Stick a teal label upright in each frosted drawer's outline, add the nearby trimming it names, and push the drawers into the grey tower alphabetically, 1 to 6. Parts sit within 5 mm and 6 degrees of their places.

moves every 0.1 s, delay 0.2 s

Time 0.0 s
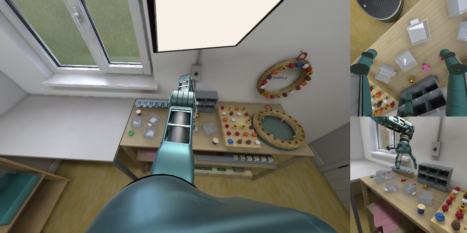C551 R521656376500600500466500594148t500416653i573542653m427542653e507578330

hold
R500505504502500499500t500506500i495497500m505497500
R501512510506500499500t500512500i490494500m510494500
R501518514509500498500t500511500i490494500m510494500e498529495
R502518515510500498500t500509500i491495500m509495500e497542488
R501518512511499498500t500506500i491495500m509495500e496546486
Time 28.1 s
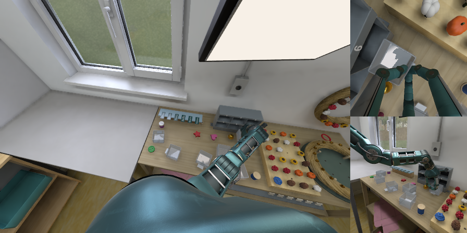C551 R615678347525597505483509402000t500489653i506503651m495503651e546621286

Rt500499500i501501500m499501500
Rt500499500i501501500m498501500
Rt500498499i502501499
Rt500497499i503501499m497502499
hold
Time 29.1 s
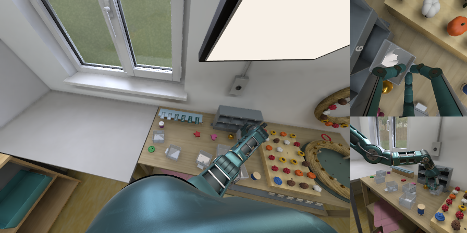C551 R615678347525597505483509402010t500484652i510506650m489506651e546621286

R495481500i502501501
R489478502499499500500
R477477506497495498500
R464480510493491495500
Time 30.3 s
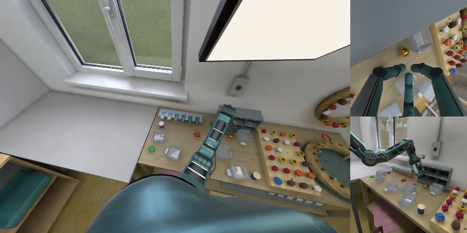C551 R579661357557581491541462417013t500484652i513507652m487507652e521630294

R456498512478470486500
R456498512478469485500
R456498512479469485500
R457499511479470486500
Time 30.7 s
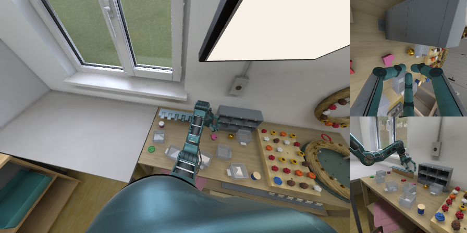C551 R560659362577564498558429459013t500484652i513507652m487507652e508632296

R457500511478470486500
R458500511478470485500
R459501511480471486500
R461503510481473487500
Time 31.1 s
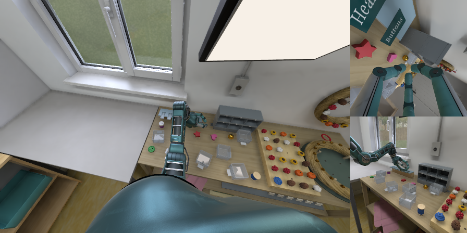C551 R542659368586548518547412509013t500484652i513507652m487507652e497633295

R462504510484477489500
R463505510487482491500
R467504510491488494500
R472503509495492497500
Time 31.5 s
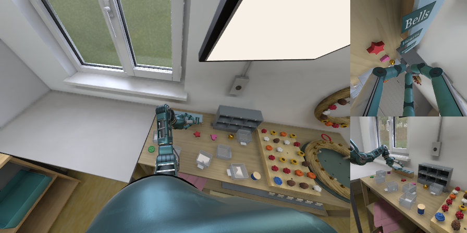C551 R527659372584540537523413543013t500484652i513507652m487507652e491634294

R478503507497496499500
R484502505
R492501502
hold
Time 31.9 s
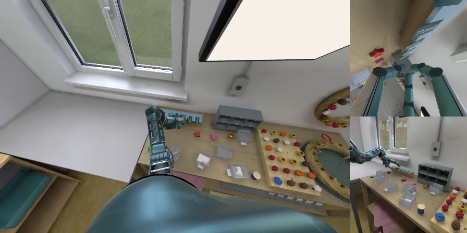C551 R514661376581539544511416554013t500484652i513507652m487507652e484631297

R500500500500499500500
hold
hold
R501505503499500500500t500497500i504502501m496502501
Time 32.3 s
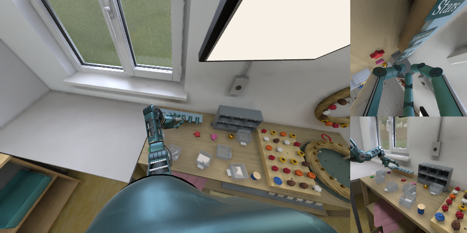C551 R512661376581539545510416554013t500484652i513507652m487507652e484631296

R502511505497500501500t500492500i508505501m492505501
R502514507496501501500t500489500i511506501m489506501
R502515508495500501500i508505500m492505500
R502512510496500501500
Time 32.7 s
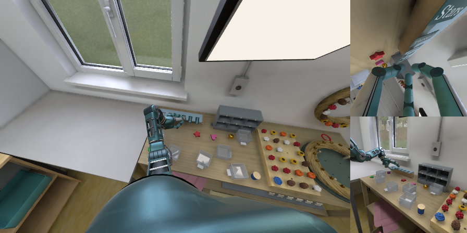C551 R513664378581540543511418556024t500479652i517510653m483510653e484629299

R503509512497500501500
R503505512
R502501509
R501500505
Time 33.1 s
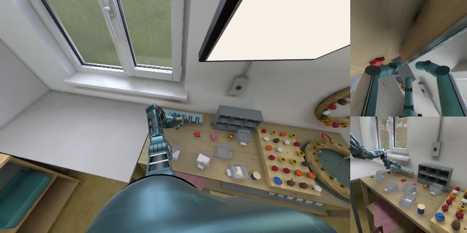C551 R514669382581543541512421560037t500473652i523514653m477514652e484623306

hold
hold
hold
R499500499t500505500i496497500m504497500
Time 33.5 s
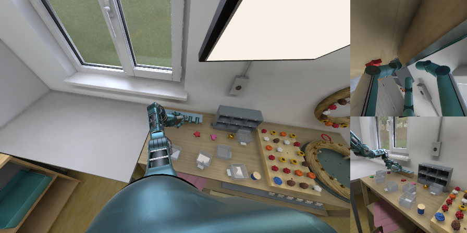C551 R514669384580543541512421560038t500473652i524514653m476514653e484622307

R498500498500500501500
R498500498t500505500i495497500m504497500
R499500498t500505500i495497500m505497500
R500500498t500505500i495497500
R500500497t500505500i495497500m505497500
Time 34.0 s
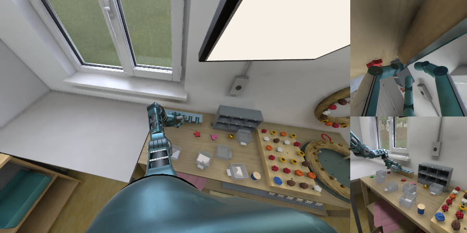C551 R514669384580544541513421560028t500478653i519511653m481511653e484623306

Rt500505500i495497500m505497500
R499500498t500505500i495497500m505497500
R499500498t500505500i495497500m505497500
Rt500505500i495497500m505497500
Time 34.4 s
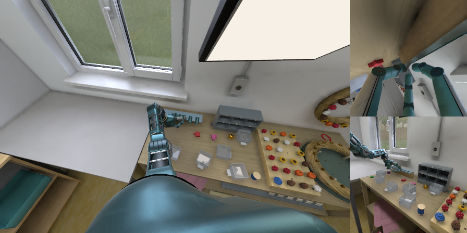C551 R514669383580544541513421560017t500483653i514508653m485509653e484624305

R500500498t500505500i495497500m505497500
R500500498t500506500i495497500m505497500
R500500498t500506499i499499499m505497499
R500500498t500503498i496498498m503498498
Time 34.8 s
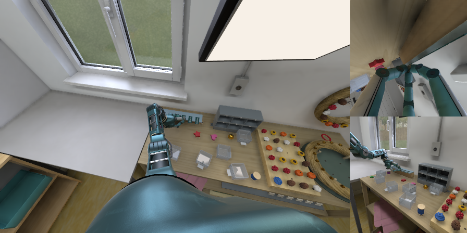C551 R513669382580544541513421560005t500489653i509505653m491505653e484625305

R500500498t500503497i495497497m504498497
hold
R500497499501500499500m502499499
R500493500502500499500
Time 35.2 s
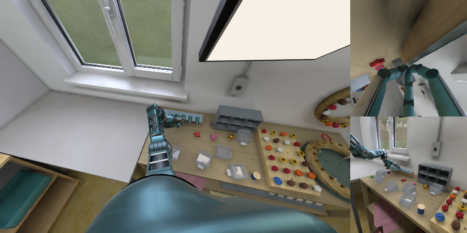C551 R513669381580544541513421560002t500490653i508505653m493504652e484625304

R500490501503500499500
R501487502504500499500
R500483501507500499500
R500482501509500498500
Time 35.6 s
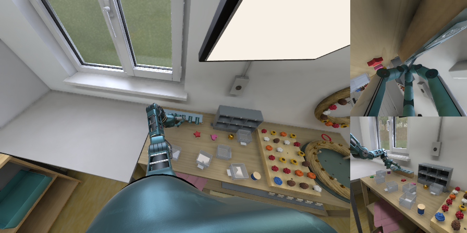C551 R514666382580542543512419557002t500490653i508504653m493504653e484626303

R500489500507500498500
R500496500
hold
hold
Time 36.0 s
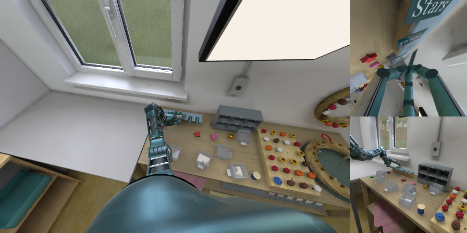C551 R514661382581536547510413549001t500490653i507504653m493504653e484629300

R508499496t500502500i498498499m501499500
R517497490501501501500t500501500i499500500m501500500
R527496484504503503500t500499500i501501500m499500500
R535496481507505506500t500498500i502501500m498501500
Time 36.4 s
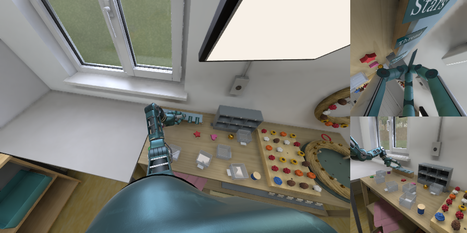C551 R516660381581536546510413549002t500490653i508504653m493504653e486631298

R543498476512509511500t500497500i502501500m497501500
R548499473517513515500t500497500i503502500m497502500
R551502471520515518500t500491499i507504499m493504499
R552504471522517520500t500491499
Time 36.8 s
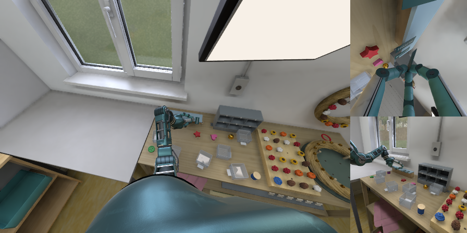C551 R529659374581539544522410538005t500488653i509505653m491505653e492636291

R552506471523517521500t500492499m495503500
R552507471523517521500
R552508470523517521500
R551508471523517521500
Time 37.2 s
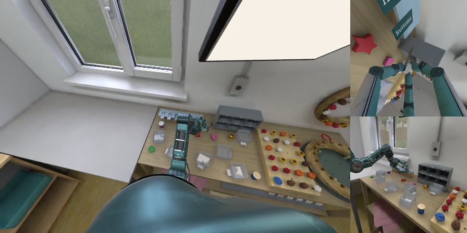C551 R554661360577551539556417496022t500478652i515509652m485509652e506643276

R551508471522517521500t500501500
R551508471522517521500
R551511471523517521500t500502500
R550512471523517520500t500502501
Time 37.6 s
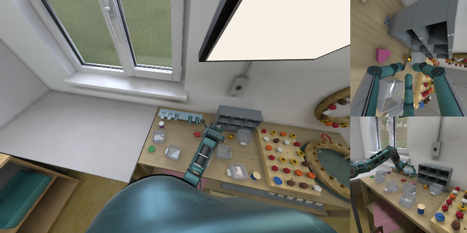C551 R576665348569561539572446456023t500477652i516509652m484509652e513644267

R547514473519514517500t500502501
R543515477515511514500
R537516483511508510500t500502500
R532516489507505507500
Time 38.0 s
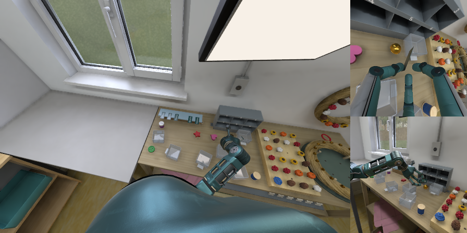C551 R594670337561567543570481431022t500479653i516509652m484509652e519644263

R526517494
R520516499500500502500
R512514504
R506511506
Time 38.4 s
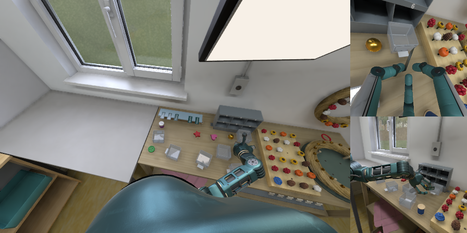C551 R609678332556569546565497424020t500481653i516509652m484509652e530640263

R501506504t500499500
R499502502
hold
hold
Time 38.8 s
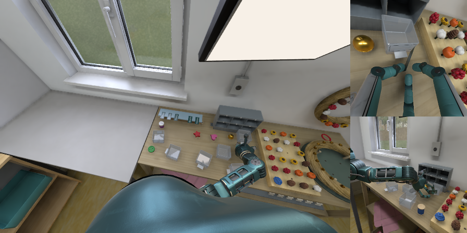C551 R612682333556569546565497424021t500481653i516509652m484509652e532639264

R499500507500497498500
R499499513500493496500
R500499515500488497500
R501499513500484499500
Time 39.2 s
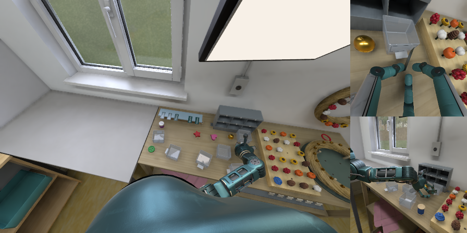C551 R611682336556568547568496426021t500480653i516509652m484509652e533638265

R501500510500484500500
R501500508500486500500
R502500506499489500500
R502499505499492501500
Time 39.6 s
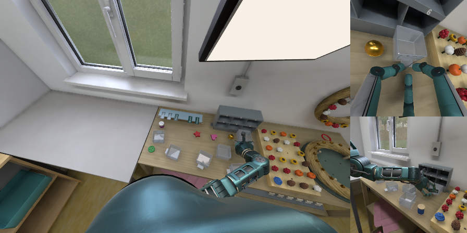C551 R611682341546567558582494443021t500480653i516509652m484509652e542633268

R502499504
R502500503500498500500
R502500503500496500500
R503500502500494500500
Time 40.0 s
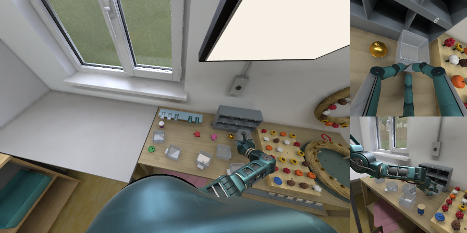C551 R612682343539568562587495451020t500480653i515509652m484509652e546628270

R503500503500492500500t500500499
R503500503499492500500i502501502
Rt500501499i503502502
Rm501499499
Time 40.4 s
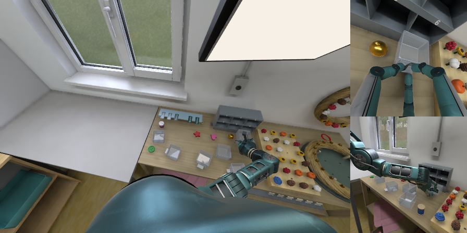C551 R613682344534568566591495459019t500479653i513508651m484509652e553622273

Rt500502499i502501501m503498499
hold
R500500501
hold
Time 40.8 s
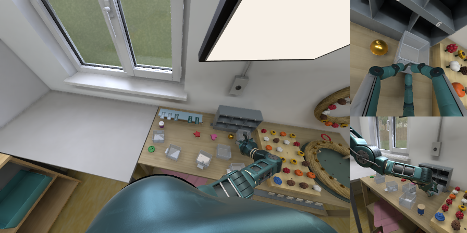C551 R613681344532568566592494461017t500480652i512507650m486508652e554622273

hold
hold
R500500500
hold
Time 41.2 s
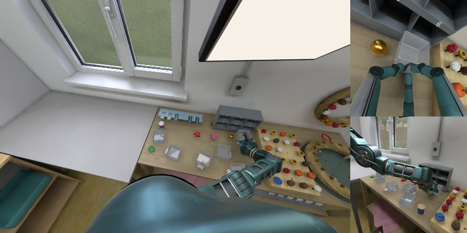C551 R613681344532568566592494461016t500480652i512507650m487507651e554622273

hold
hold
hold
R499500502501500502500i503502501m499501500
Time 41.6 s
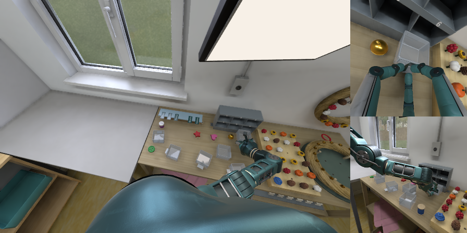C551 R613682343532568566592494461016t500480652i512507650m487507651e554622272

R499501503501499504500t500497501i507504502m494503501
R499501503501499505500t500493501i511506502m490506501
R499500503501500505500i512507503m490506501
R499500502501500505500t500493500i514508503
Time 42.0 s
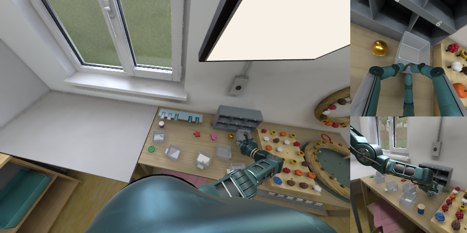C551 R613682344528569567592499462020t500478652i512507649m483510652e557618274

R499500502500500504500t500493501i516509505
Rt500493501i517510505
R499499502500499501500t500494501i519511506
Rt500494501i520512506
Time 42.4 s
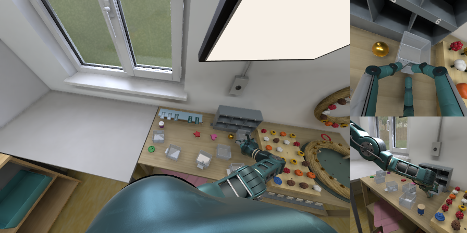C551 R613682344525570567592504461029t500475652i514508648m476514653e560614274

Rt500500501i520511506
Rt500501499i513508505m501499499
Rt500503499i505503503m503498499
R500499501t500502500i507504504m499500500
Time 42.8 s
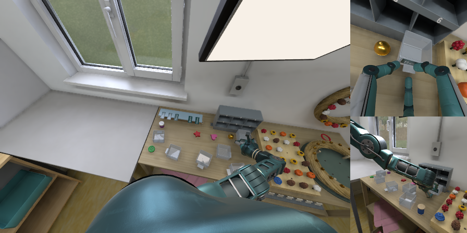C551 R612682344524570567592505462036t500470653i518511649m476514652e562612275

R497498496500500499500i508505504m499500500
R494499491500500498500i510506505
R494497487499500496500i508505503
R495494483499500494500i502501501
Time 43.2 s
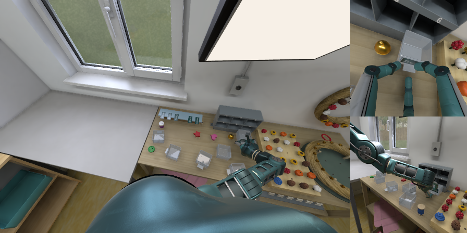C551 R611682341525569567592503462038t500472653i524514653m477513652e555620271

R496493482499500494500i498499499
R497495488i497498499
hold
hold
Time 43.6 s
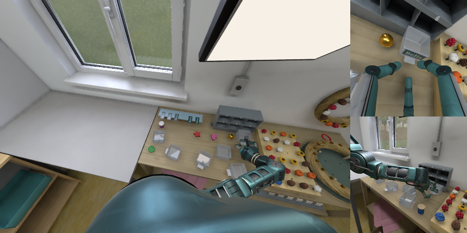C551 R610679335530568566592496462039t500472653i525515653m477514652e548629266

hold
R497494500499498498500t500498500i502501500m498501501
R493488501497494495500
R491489504493487491500
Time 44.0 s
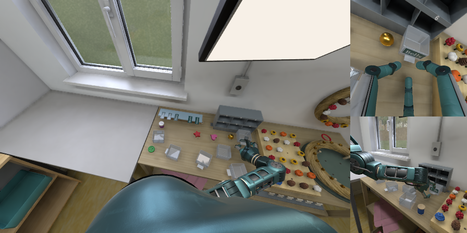C551 R609678335530568566593495463039t500472653i524514653m476514652e547629266

R492493507489480487500m499501500
R495495508485474483500
R495496509482470481500
R494496509481468480500
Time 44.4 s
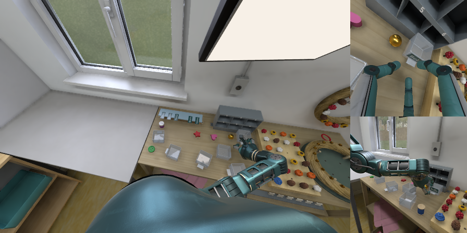C551 R606675337526573563596474491043t500470653i526515653m475515653e548627271

R493496509481468480500
R492497509481469480500
R492498509481469479500
R492499509481469478500
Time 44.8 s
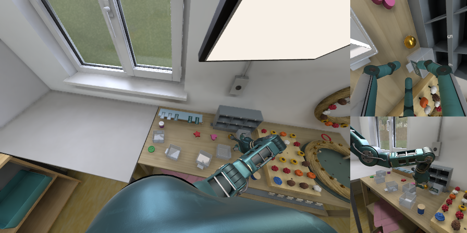C551 R603674340521581555580454537043t500470653i526515653m474515653e550622279

R492499508481469478500
R491499507481469479500
R492499507481470479500
R492499507480470479500
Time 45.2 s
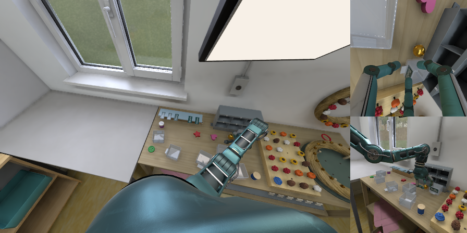C551 R600674343526587542537451579043t500470653i526515653m474515653e544621288

R492499507480469479500
R492500506480469480500
R492500507480469480500
R492501507481470481500
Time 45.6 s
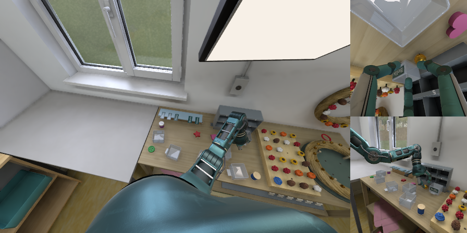C551 R596673346537588530477477595043t500470653i526515653m474515653e532626293

R493501507483472483500
R493501506486476485500
R493501507488479486500
R491503508489482488500
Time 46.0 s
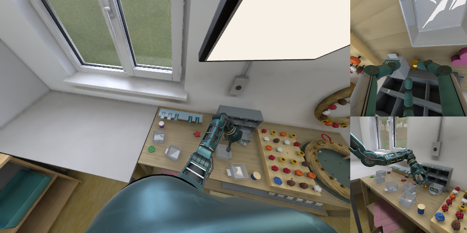C551 R594673349546585526441508581043t500470653i526515653m474515653e524630292

R491504510491486491500
R495506510495491495500
R499508508498496499500
R501506504
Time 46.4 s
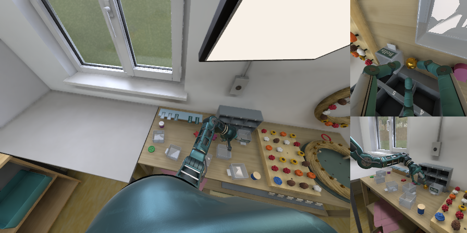C551 R591675353553581526426529561043t500470653i526515653m474515653e518634290

hold
hold
hold
R504505502
R508512505
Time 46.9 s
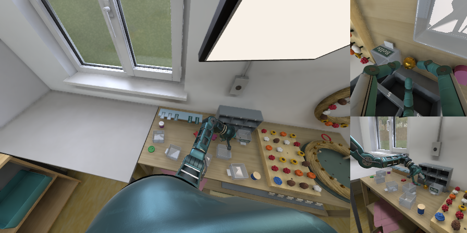C551 R591676354553581526426529560043t500470653i526515653m474515653e518633291

R510515506
R509514504
R507511503
R505508502
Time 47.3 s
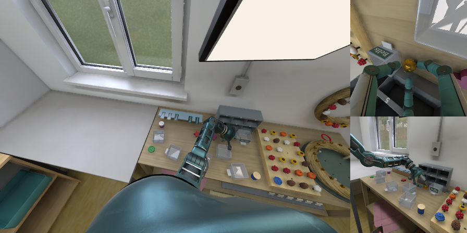C551 R594681356553581526426529560043t500470653i526515653m474515653e521630294

hold
R501503500
hold
Ri503502501
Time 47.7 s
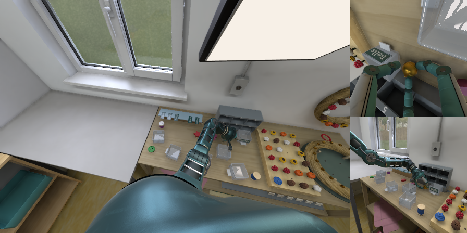C551 R596684357553581526426529560041t500470653i524514652m474515653e523628296

Rt500504500i500500501m503498500
R500502500t500506500i497499501m508495500
Rt500506500m505497500
Rt500506500i497498501m505497500
Ri501500500m502499499
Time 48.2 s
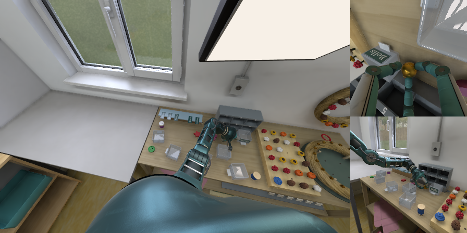C551 R596684357553581526426529560032t500475653i521512652m479512653e523628296

Rt500504498i495497498m507496497
Rt500508496i490494495m513493494
Rt500507496m512493495
Ri491495496m511494495
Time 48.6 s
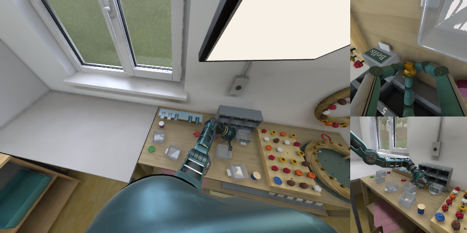C551 R596684357553581526426529560029t500478652i520511652m480512653e522628296

hold
hold
R496493498
R493484495500499501500
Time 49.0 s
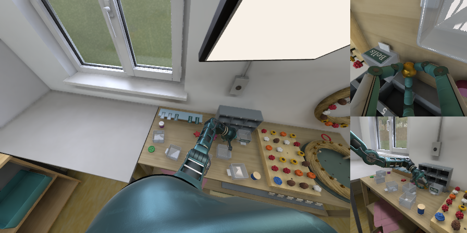C551 R596684357553581526426529560029t500478652i520511652m480512652e522628296

R496475493497496505500
R504470491495491511500
R514469490494484516500
R523471489493478519500
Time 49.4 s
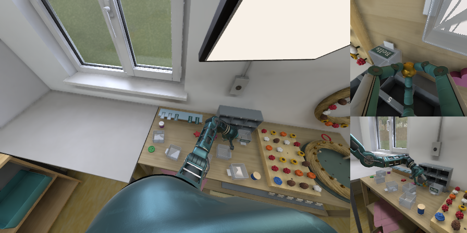C551 R595675354544586526420525554029t500478652i520511652m480512652e523631292

R531474487494471516500
R535478486497468511500
R536487489500470504500
R534497496502476499500t500508497i489494495m513493494
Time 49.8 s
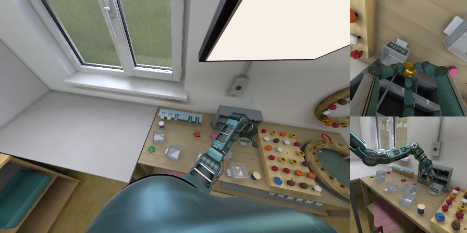C551 R605664349513595529402508517029t500478652i520511652m480512652e536626289

R523508509502486498500t500509496i488493494m514493493
R512513521t500510496i487493494m515492493
R504517522500499499500i487493494m515492493
R501517516i487493494m515492493
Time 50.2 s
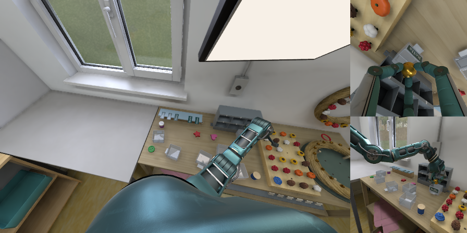C551 R616666353506594533400508495028t500478652i520511652m480511652e545619289

R500514508i487493494m515492493
R500509504t500508497i489494495m513494494
R501505502t500506498i491496497m511495496
Rm511495496
